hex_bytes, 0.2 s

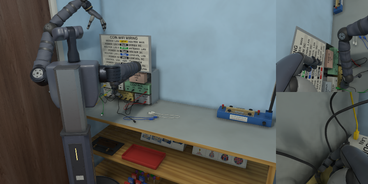R -189 795 2011, 61 64 47, -79 42 45, 14, tips 15 26 124, 16 68 125, 6 43 66, -10 41 59, -22 41 54. L -313 149 1768, -17 97 15, -98 -15 -15, 96, tips 15 12 123, 21 -106 124, 4 -106 125, -13 -107 122, -28 -104 102. Base. Camera 1599, -1 35 94, 100 3 0

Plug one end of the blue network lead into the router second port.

800800800800800800D8E8008008008008008008007E98388017F17F77FD7FE820800800800800800800000800800800800800800800800800800800800800800800800800800
